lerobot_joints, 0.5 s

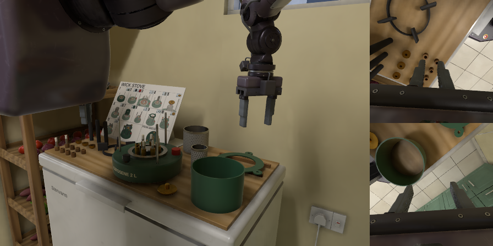R joints 126 59 -133 107 -75 14 86, 456 -324 243, 0 0 -100, 74 -68 0, 69. L joints 110 59 -128 104 -68 5 59, 456 324 162, 0 0 -100, -96 -29 0, 22. Torso joints 855. Base. Camera -220 -451 407, 86 44 -25, 46 -89 2
{"right_j1.pos": 126.4, "right_j2.pos": 58.9, "right_j3.pos": -132.6, "right_j4.pos": 107.3, "right_j5.pos": -74.5, "right_j6.pos": 14.1, "right_j7.pos": 86.0, "right_grip.pos": 63, "left_j1.pos": 110.4, "left_j2.pos": 59.1, "left_j3.pos": -128.1, "left_j4.pos": 103.7, "left_j5.pos": -67.7, "left_j6.pos": 5.4, "left_j7.pos": 59.0, "left_grip.pos": 20, "t1.pos": 854.9, "forward.pos": 0.0, "left.pos": 0.0, "turn_left.pos": 0.0}

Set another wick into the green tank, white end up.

{"right_j1.pos": 126.3, "right_j2.pos": 58.8, "right_j3.pos": -132.6, "right_j4.pos": 107.2, "right_j5.pos": -74.5, "right_j6.pos": 14.1, "right_j7.pos": 86.0, "right_grip.pos": 63, "left_j1.pos": 107.1, "left_j2.pos": 72.4, "left_j3.pos": -127.3, "left_j4.pos": 94.2, "left_j5.pos": -68.8, "left_j6.pos": 3.5, "left_j7.pos": 27.6, "left_grip.pos": 20, "t1.pos": 854.7, "forward.pos": -0.1, "left.pos": 0.1, "turn_left.pos": 0.0}
